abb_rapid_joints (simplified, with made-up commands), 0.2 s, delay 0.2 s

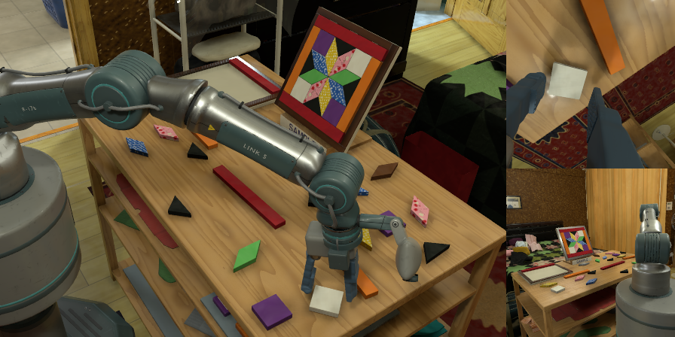R joints 70 64 45 1 60 86, 314 -745 53, 8 -16 -98, 40 -90 18, 63. Torso joints 79. Base. Camera -304 -1046 840, 60 52 -61, 66 -75 2
MoveAbsJ [69.6,64.0,45.3,1.5,60.0,85.8], v10, fine, tool0;
g_MoveTo 63.4;
Set_torso [78.6];
Set_base [0.0,0.0,0.0];

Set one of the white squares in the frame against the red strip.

MoveAbsJ [69.5,63.9,46.1,1.4,59.2,85.9], v20, fine, tool0;
